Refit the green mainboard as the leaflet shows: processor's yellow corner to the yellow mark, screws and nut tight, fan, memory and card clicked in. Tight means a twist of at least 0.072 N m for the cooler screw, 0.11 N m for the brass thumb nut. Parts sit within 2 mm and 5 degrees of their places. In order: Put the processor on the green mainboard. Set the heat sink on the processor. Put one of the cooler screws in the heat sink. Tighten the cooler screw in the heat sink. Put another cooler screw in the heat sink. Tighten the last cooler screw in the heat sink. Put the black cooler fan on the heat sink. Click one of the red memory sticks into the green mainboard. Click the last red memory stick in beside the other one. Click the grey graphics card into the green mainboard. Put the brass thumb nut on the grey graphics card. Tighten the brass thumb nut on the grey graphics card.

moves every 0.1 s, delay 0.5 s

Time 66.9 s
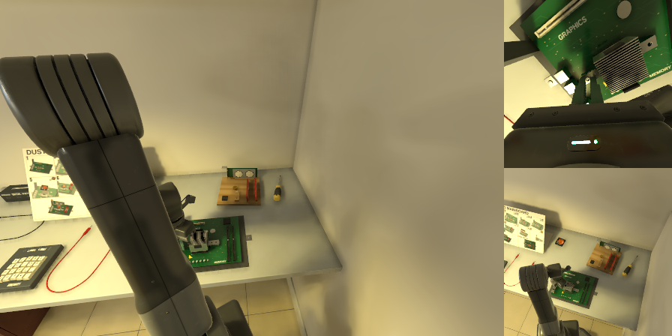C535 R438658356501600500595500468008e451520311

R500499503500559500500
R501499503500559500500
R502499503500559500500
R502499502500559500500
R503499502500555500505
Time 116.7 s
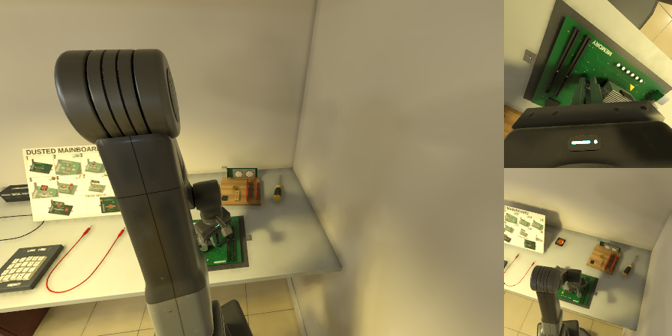C535 R467657360501600501419501442008e463519313

R502499502500443499500
R501500503500441500500
R500500503500441500500
R500500503500441500500
R499500502500441500500
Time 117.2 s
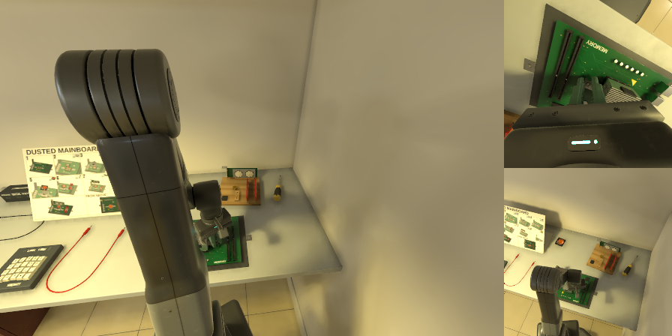C535 R468657360500600500433500426014e464519314

R498500502500441500500
R498499502500441500500
R498499501500445500493
R498500500501465500500
R499500500
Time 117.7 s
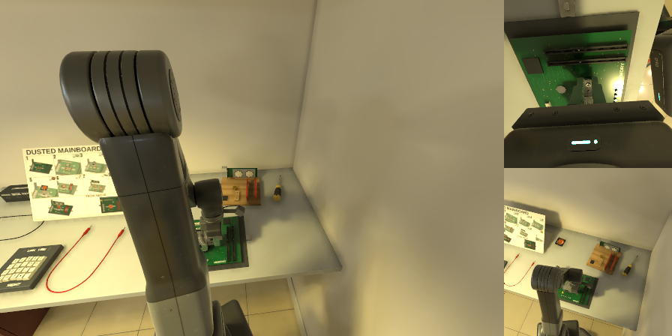C535 R468657362500600500537500407014e464519315

R500499500500498500500
hold
hold
R500499500500505500500
R501499499500525500497
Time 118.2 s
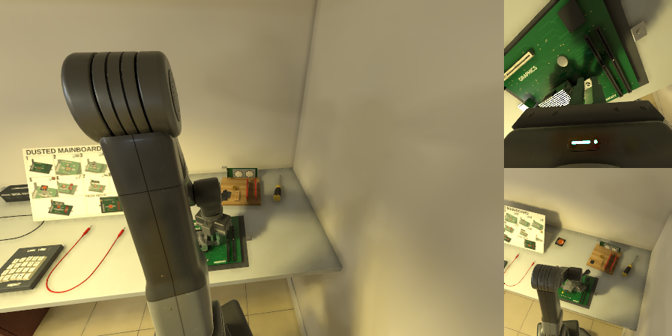C535 R467657363500600500595500468014e463519315

R502499498500547500500
R503499497500557500500
R502499497500559500500
R502499496500559500500
R501499496500559500500
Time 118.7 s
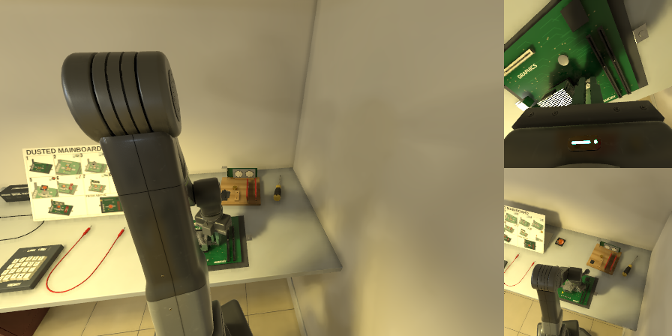C535 R467657363500600500592500461008e463519316

R500499496500559499500
R500499496500559499500
R499499496500559500500
R499499496500555501505
R499499497500535500500
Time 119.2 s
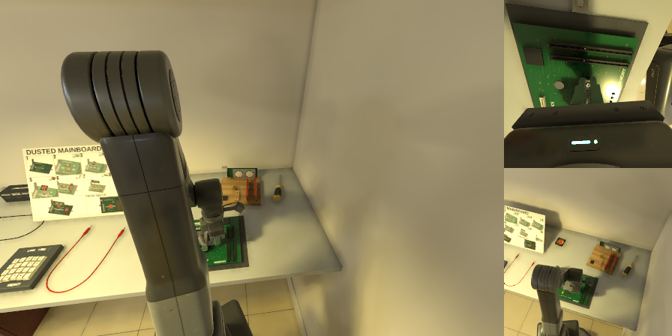C535 R468657362500600500510500401008e464519315

hold
R500499498499502500500
R500499499499496500500
R501500501500475500500
R502500502500452500500
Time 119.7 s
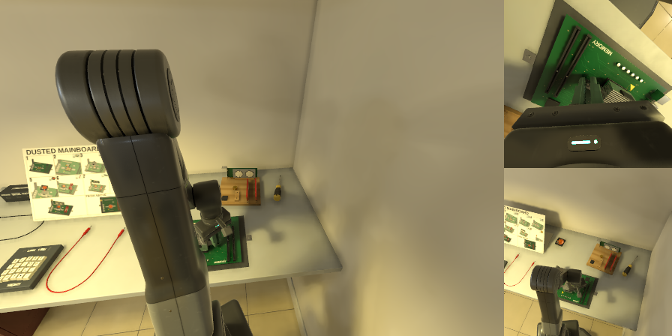C535 R467657360500600501419500441008e463519313

R502500502500442500500
R501500502500441500500
R500500503500441500500
R500499503500441500500
R499499502500441500500
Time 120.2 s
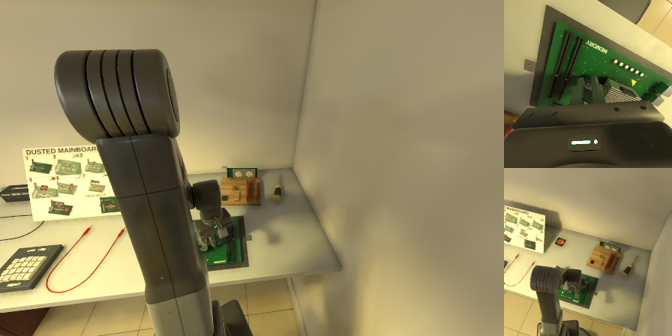C535 R468657360500600500433500426013e464519314

R498500502500441500500
R498500502500441500500
R498500502500445500494
R498499501500466500500
R499499500500488500500
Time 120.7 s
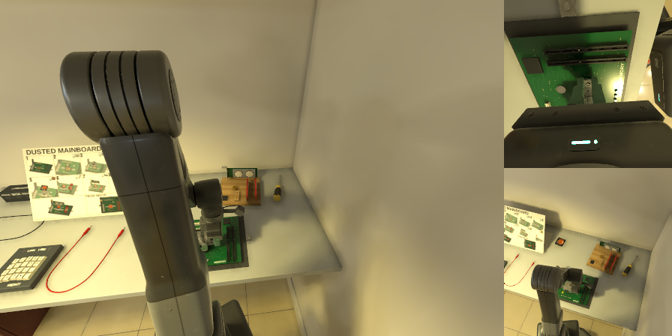C535 R468657362500600500537500407013e464519315

hold
hold
R500500499500500500497
hold
hold
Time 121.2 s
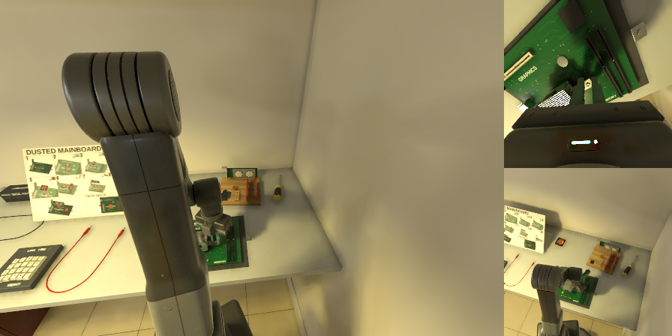C535 R467657363500600500595500468008e463519316

R501500498500525500500
R502500497500550500500
R502500497500559500500
R502500496500559500500
R501500496500559500500
R501500496500559500500
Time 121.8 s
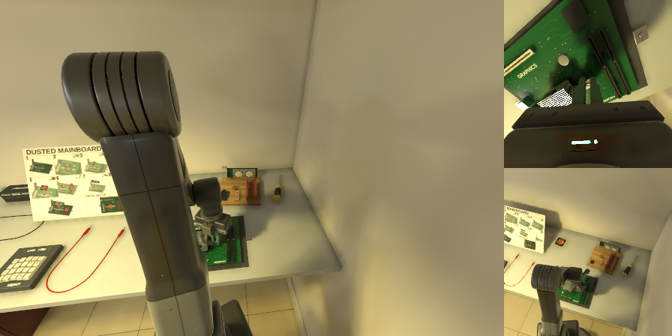C535 R467657363500600500589500455008e463519315

R500500496500559500500
R499500496500559500500
R498500496500559500500
R498500496500555500505
R499499497499535500500
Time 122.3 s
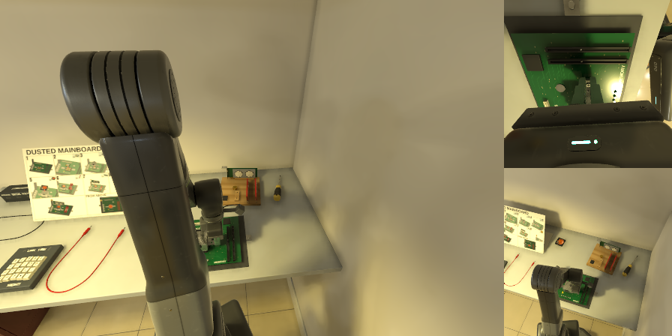C535 R468657361500600500499500400008e464519315

hold
R500500499
R500500500500496500500
R500500501500475500500
R501499502500453500500
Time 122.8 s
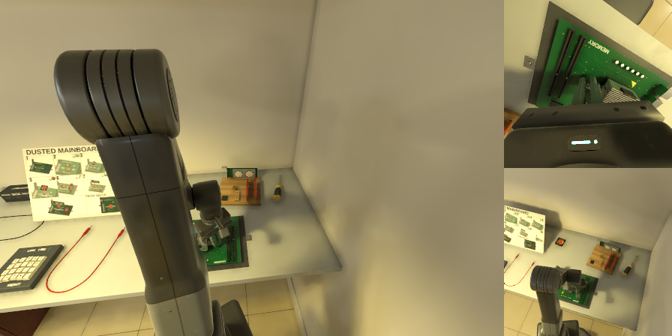C535 R467657360500600500417501444009e463519313

R502499503500443500500
R502500502500441500500
R501500502500441500500
R500500503500441500500
R499500503500441500500
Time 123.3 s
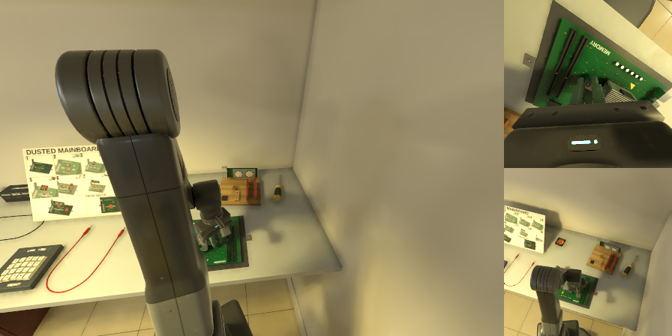C535 R468657360500600500441500419013e463519314

R498500502500441500500
R497499502500441500500
R497499501500445500487
R499500500500465500500
R500500500
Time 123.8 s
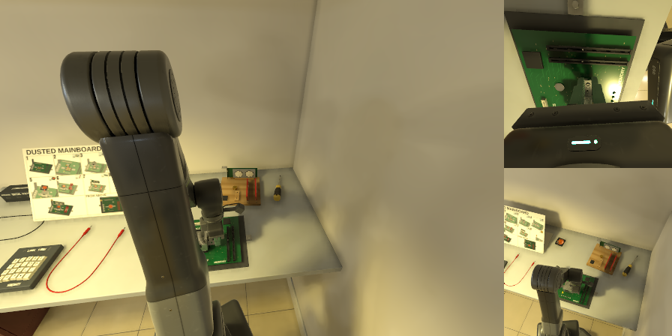C535 R468657362500600500547500412013e463519315

hold
R500499499500500500500
hold
hold
R500500499
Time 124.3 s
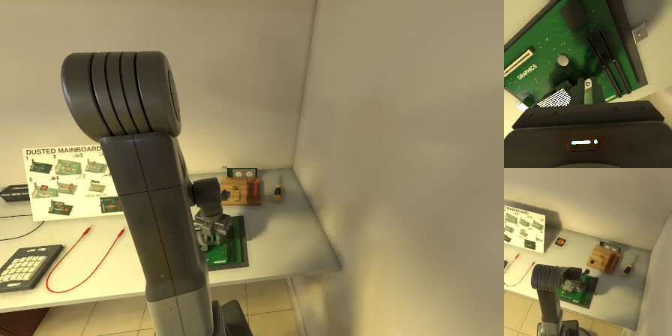C535 R467657363500600500595500468013e463519316

R500500499500504500500
R501500498500522500500
R501500497500542500500
R501500497500552500500
R500500496500554500500
R499500496500554500500
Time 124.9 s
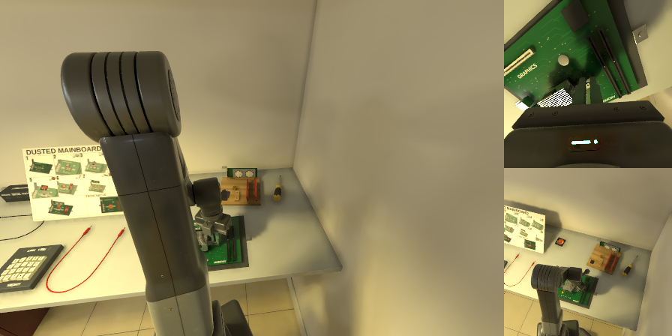C535 R467657363500600500594500467007e463519315

R498500496500554500500
R498500497500554501500
R498500497500554501500
R499500498500554501500
R498500498500550500500
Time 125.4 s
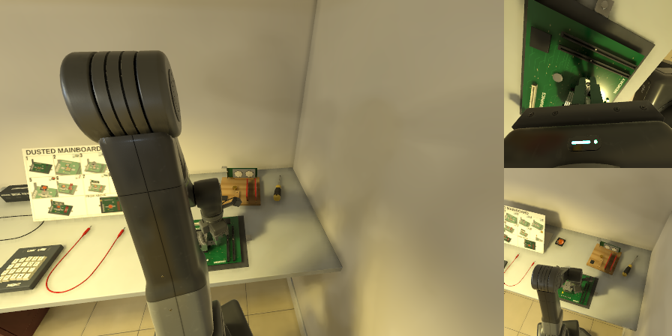C535 R468657362501600500540500408007e463519315

R499500498500531500500
R499500499500511500500
hold
hold
R500500499500500500510
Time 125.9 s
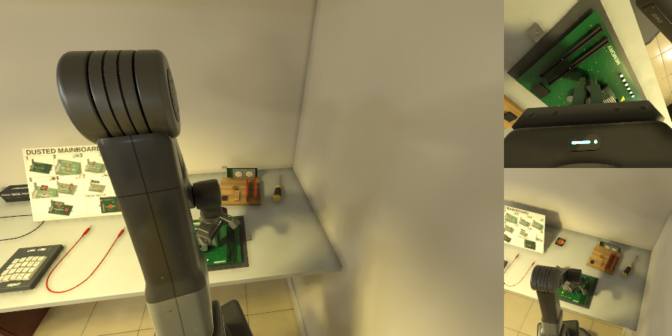C535 R467657361500600500444500417008e463519314

R500500499500500500505
hold
hold
R500499500500496500500
R501496500500475500500
R502495500500453500500
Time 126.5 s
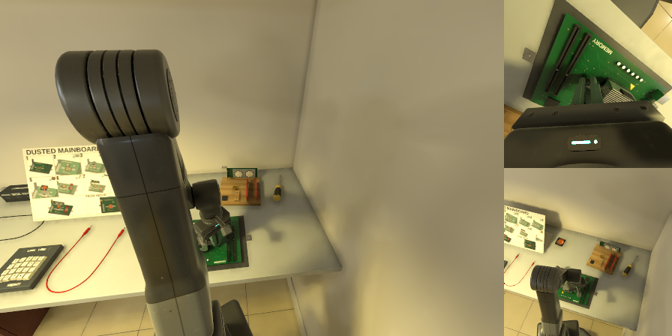C535 R467657361500600501430501429008e463519314

R502496501500443500500
R501498502500441500500
R500500502500441500500
R499500502500445500487
R499499501500465500500
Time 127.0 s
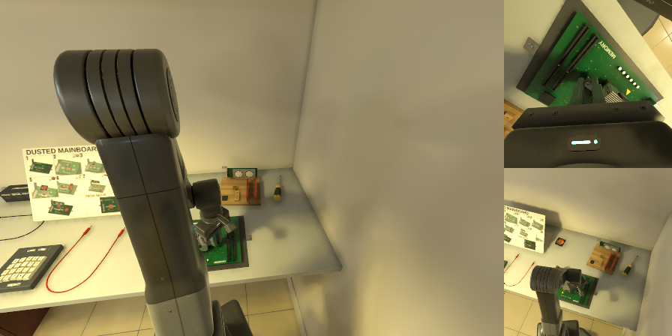C535 R468656361500600500460501408013e464518313

R500499500
R500500500
hold
R500502500
R500503499
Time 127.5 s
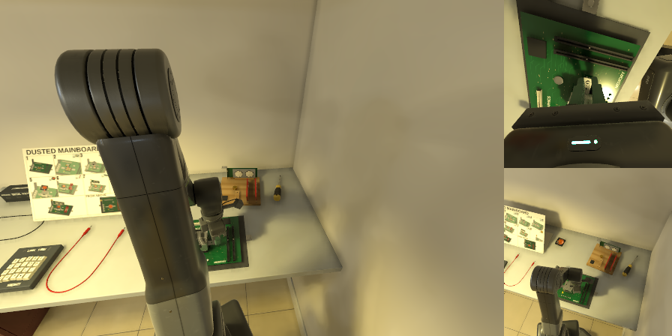C535 R468656362500600500552500415000e464519313

R500505499
R499507499
R500510499
R500513499499504500500
R500515498499525500500
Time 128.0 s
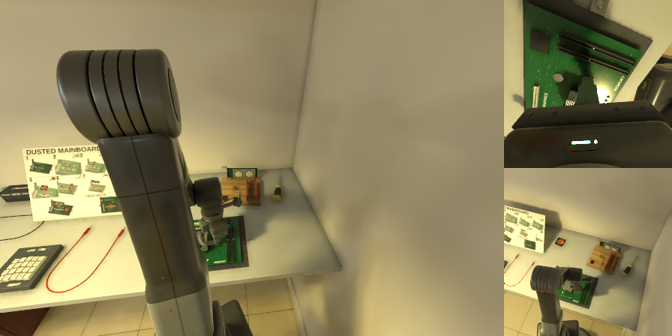C535 R468657362500600500553500415000e464519314

R500516497499547499500
R500516497499558499500
R499517496499560500500
R498517496500561500500
R498516497499557500500
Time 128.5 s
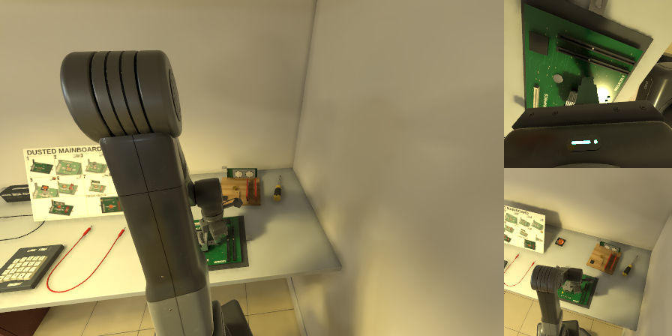C534 R468657363499600501540501408000e463519315

R498516497499536500500
hold
R498516499
R498516499498501500500
hold
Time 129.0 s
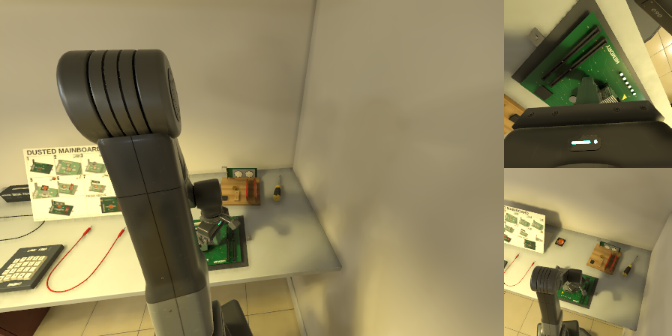C534 R468657362500600501439501421000e463519315

R498515499
R498507499
R498496499
R498480500
R497466504500501500540
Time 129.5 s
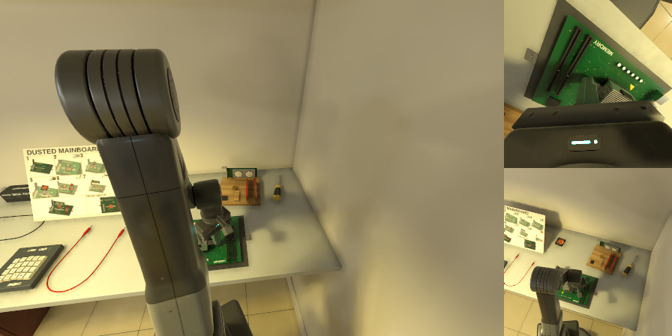C534 R467657361500600501430501428000e463519314

R491465520500504500540
R483472537500506500540
R476481550501509501540
R472488554502512502540
R468493554502513502540
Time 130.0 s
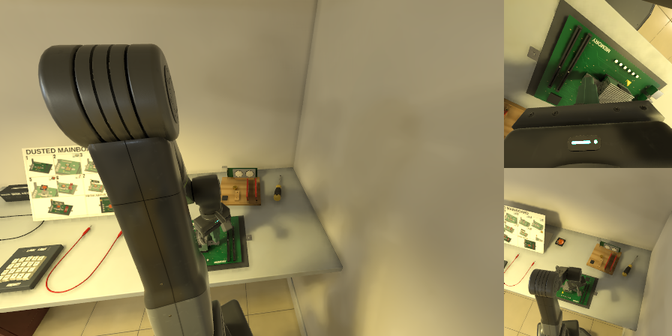C535 R467649362500600501430500429000e466516305

R465496553503514502540
R463498551504516502523
R460499548503516502500
R457501546503516502500
R455502544504517501500
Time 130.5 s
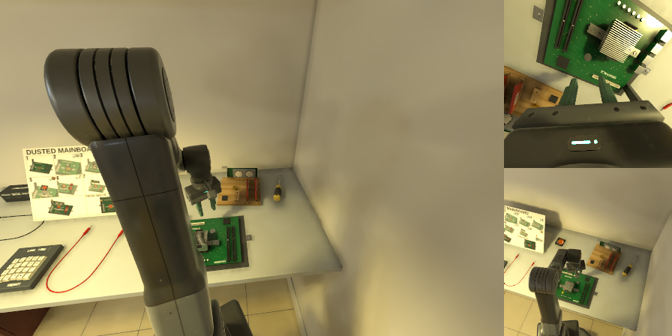C535 R454639387498600502418500443057e461520316

R453503541504516501500
R451505538504515501500
R449508535504514501500
R448511532503513501500
R450517528502511501500
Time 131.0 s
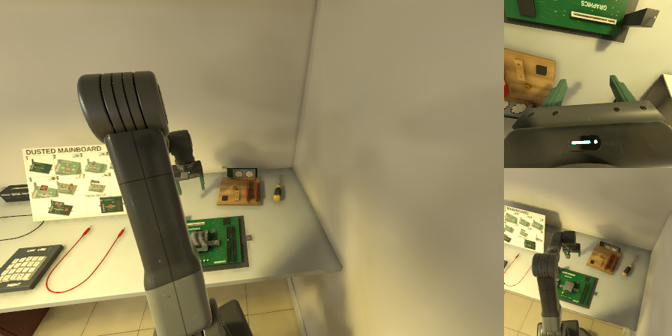C535 R431639413498600508404500471080e449529333

R454523523501509501500
R469525514501505500500
R484522507501502500500
R495513502
hold
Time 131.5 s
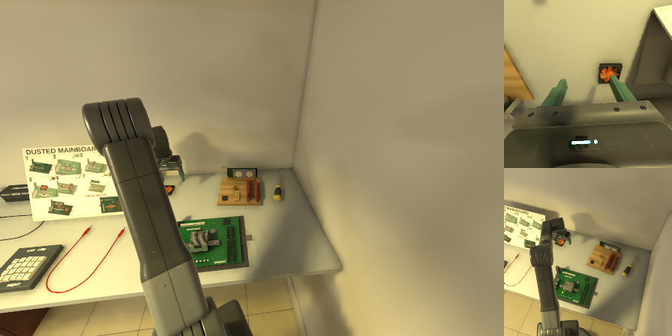C535 R403644432500599513400500496080e433544346

hold
hold
hold
hold
hold
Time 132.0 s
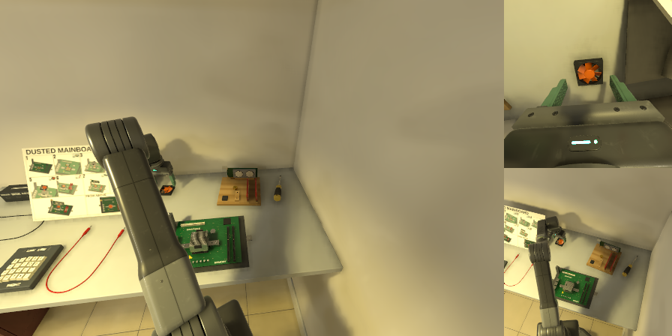C535 R394654436501599514400500501080e426553352

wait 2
R500507502
R498514503500499500500
R498516502
R500513500
R501510499
R501508499
R500507499
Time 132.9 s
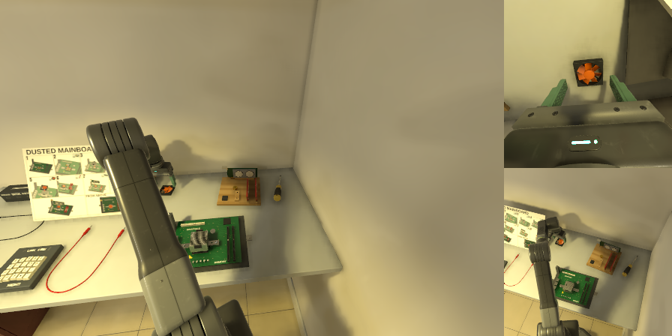C535 R394657437500599514400500501080e425555353

R500507500
R500504500
R501502499
hold
R501499499500500500470
